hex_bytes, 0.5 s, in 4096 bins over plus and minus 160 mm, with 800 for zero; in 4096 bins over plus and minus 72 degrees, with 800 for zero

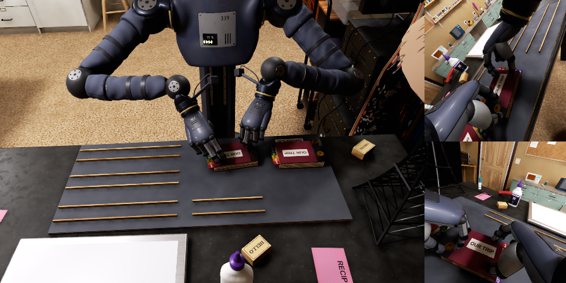R -4 678 698, 44 90 -2, 15 -9 -98, 47, tips 16 16 124, 23 78 125, 6 78 125, -10 40 66, -22 40 59. L 90 679 741, 0 100 0, 53 0 85, 14, tips 15 -32 124, 23 -61 125, 6 -61 125, -10 -40 65, -22 -39 59. Base. Camera 1491, -2 68 74, 100 4 0

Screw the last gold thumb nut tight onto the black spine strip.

80080080080080080079E7F67F87F38008008008008008008008008008008008008037FB8057FF7FEB41FFF8326BB7237E58D17A07F389E7A680B80B7C980D7F27DF800800800
